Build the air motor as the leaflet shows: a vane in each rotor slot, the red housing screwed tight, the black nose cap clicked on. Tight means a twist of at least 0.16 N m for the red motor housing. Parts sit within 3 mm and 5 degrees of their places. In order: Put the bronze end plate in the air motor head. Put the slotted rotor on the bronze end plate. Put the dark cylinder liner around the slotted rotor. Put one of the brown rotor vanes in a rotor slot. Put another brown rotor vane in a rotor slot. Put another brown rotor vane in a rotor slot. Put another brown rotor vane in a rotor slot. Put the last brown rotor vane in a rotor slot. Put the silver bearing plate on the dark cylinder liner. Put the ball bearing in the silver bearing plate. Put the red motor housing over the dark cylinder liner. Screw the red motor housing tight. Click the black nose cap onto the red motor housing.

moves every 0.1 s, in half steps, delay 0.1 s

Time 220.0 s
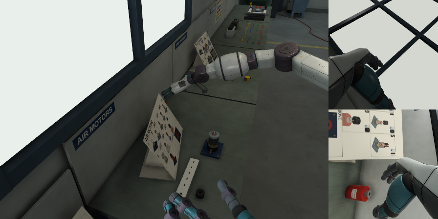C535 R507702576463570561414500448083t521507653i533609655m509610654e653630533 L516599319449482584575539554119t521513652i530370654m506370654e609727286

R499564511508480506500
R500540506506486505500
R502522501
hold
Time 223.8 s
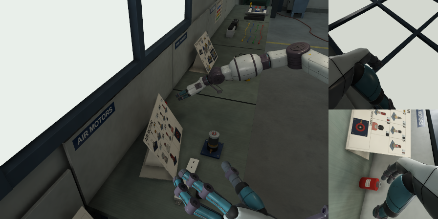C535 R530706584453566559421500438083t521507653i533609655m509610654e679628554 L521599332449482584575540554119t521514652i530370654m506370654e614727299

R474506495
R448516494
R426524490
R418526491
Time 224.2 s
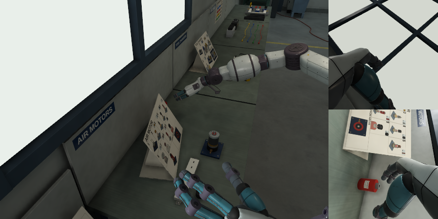C535 R523708582454566559421500438083t521507653i533609655m509610654e670631551 L521599332449482584575540554119t521514652i530370654m506370654e614727299

R419522488
R430518489e426528470
R444514494e440522472
R455510495e453520476
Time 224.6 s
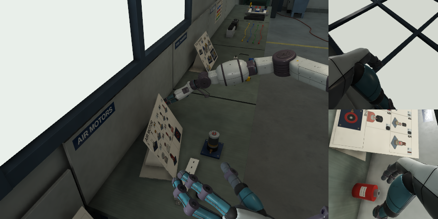C535 R507713580454566559421500438083t521507653i533609655m509610654e655637544 L521599332449482584575539554119t521514652i530370654m506370654e614727299

R474510497
hold
hold
hold
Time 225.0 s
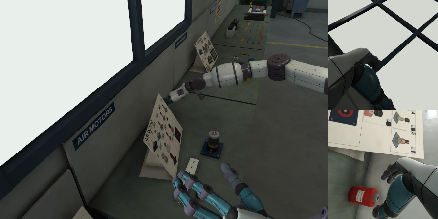C535 R502714579454566559421500438083t521507653i533609655m509610654e652639543 L521599332449482584575539554119t521513652i530370654m506370654e614727299

hold
hold
R496500501
R496498501
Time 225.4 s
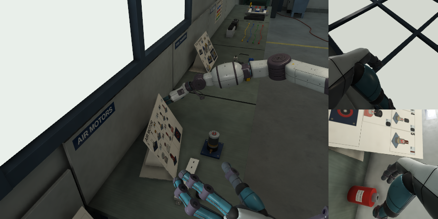C535 R503714579453566559421500438083t521507653i533609655m509610654e652640543 L521599332449482584575539554119t521514652i530370654m506370654e614727299

hold
hold
hold
hold
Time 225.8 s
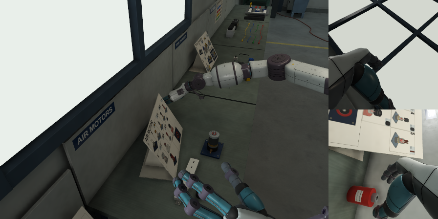C535 R502714579453566559421500438083t521507653i533609655m509610654e652640542 L521599332449482584575539554119t521514652i530370654m506370654e614727299

R492526502
R485548506
R479558514
R478540523
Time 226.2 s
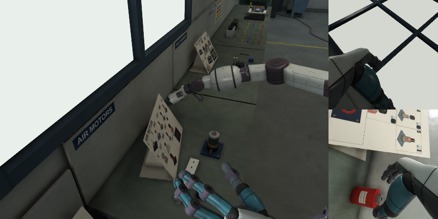C535 R500721580453566559421500438083t521507653i533609655m509610654e648648539 L521600332449482584575539554119t521514652i530370654m506370654e614727299

R481528527
R484526523502502499500
R485522521
R485520519
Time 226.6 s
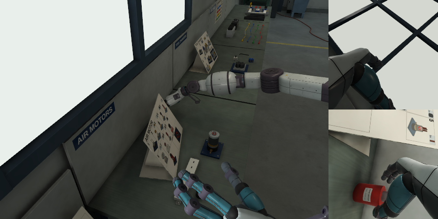C535 R496726585454566559421500439083t521507653i533609655m509610654e641657533 L521599332449482584575540554119t521514652i530370654m506370654e614727299

R486520517
R488518516
R490514515
R491512511
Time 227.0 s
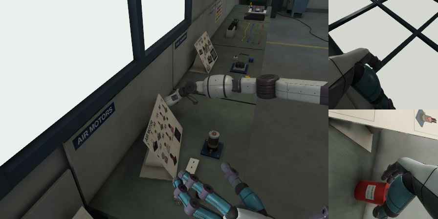C535 R493730589454566559421500439083t521507653i533609655m509610654e634661526 L521600332449482584575539554119t521514652i530370654m506370654e614727299

R495508506
hold
hold
hold
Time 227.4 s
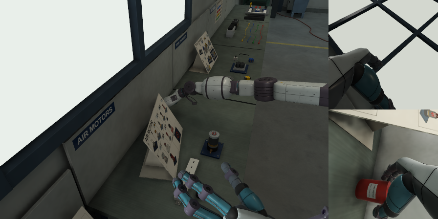C535 R493731589454566560421500439083t521507653i533609655m509610654e632662524 L521599332449482584575539554119t521514652i530370654m506370654e614727299

Rt500502500i500499500m500498500
Rt500505500i500496500m500495500
Rt500505500
Rt500505500i500496500m500495500
Rt500505500i500496500m500495500
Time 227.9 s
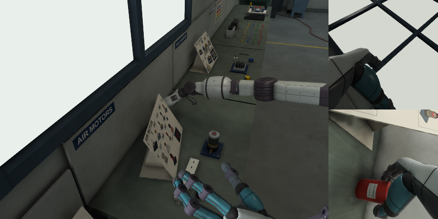C535 R493731589454566560421500439074t521511653i533606655m509606654e632662524 L521600332449482584575539554119t521514652i530370654m506370654e614727299

Ri500496500m500495500
Rt500504500i500496500m500495500
Rt500504500i500495500m500495500
Rt500504500i500495500m501500500
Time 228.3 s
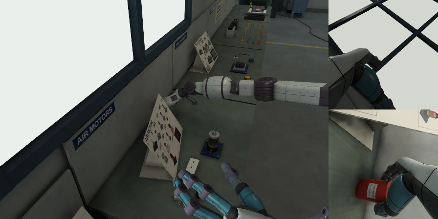C535 R493731589454566560421500439065t522516653i533601655m509600655e632662524 L521599332449482584575539554119t521514652i530370654m506370654e614727299

R500500500t500499500i500495500m500501500
Rt500505500i500498500m500497500
Rt501516498i500494499m499491498
Rt502526496i499489498m500487497
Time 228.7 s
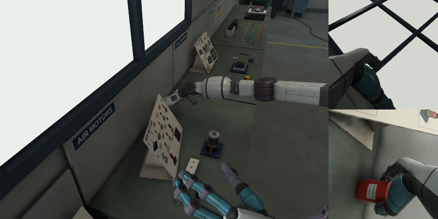C535 R493731589454566560421500439061t521517653i534599655m509598655e632662524 L521599332449482584575539554119t521514652i530370654m506370654e614727299

Rt502527495i499487498m500487497
Rt502528495i499485498m500485497
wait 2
R500484500
R501466498500498500500
R507440494500494500500
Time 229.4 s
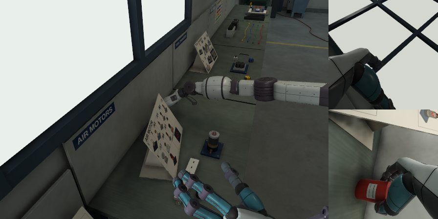C535 R493730589454566560421501439059t522519653i534598654m509597654e634661526 L521600332449482584575539554119t521514652i530370654m506370654e614727299

R516424485500492500500e551452554
R530410468498488501500e577438569
R544406452498484501500e592432573
R558412435498480501500e601436568
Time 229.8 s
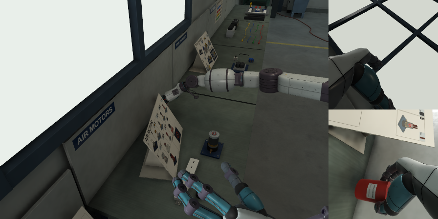C535 R496714585450565557425500434059t522519653i534598654m509597654e648649539 L521600332449482584575539554119t521514652i530370654m506370654e614727299

R563418425498478501500e600444558
R570428419498478501500e600454548
R571438416499476498500e592466537
R573440414499476498500e588472530
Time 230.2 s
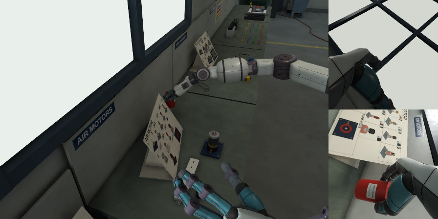C535 R510698569442565549435500424059t522518653i534598654m509597654e668638550 L521600332449482584575539554119t521514652i530370654m506370654e614727299

R574448411498476499500e584478523
R575456409498474499500e583484519
R575456409498474501500e575488515
R577466407498474499500e572492512
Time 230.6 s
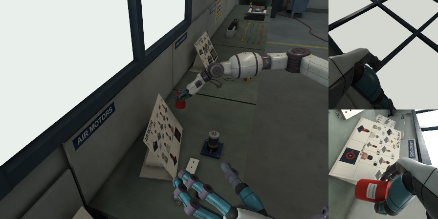C535 R525688551435565539449501414059t522518653i534598654m509597654e685634555 L521599332449482584575540554119t521514652i530370654m506370654e614727299

R577466407498476501500e569492509
R577472407499476498500e564494506
R578480404499476498500e562496505
R578484404498476499500e561496503
